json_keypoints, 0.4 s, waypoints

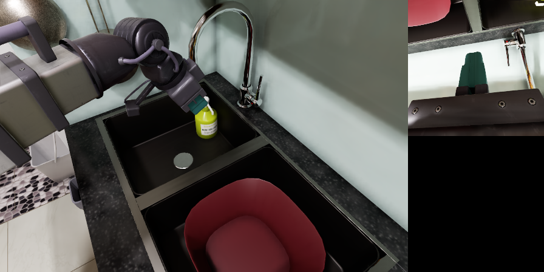R 582 146 1041, 47 -1 -89, 0 100 -1, 0. Camera 409 -214 1367, 31 61 -73, 87 -50 -5
{"arm": {"points": [525.7, 146.7, 1147.2, 581.5, 135.7, 1041.1, 581.6, 155.7, 1040.9]}}

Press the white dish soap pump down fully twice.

{"arm": {"points": [505.4, 314.9, 1154.5, 579.3, 304.1, 1060.0, 579.3, 324.5, 1059.9]}}
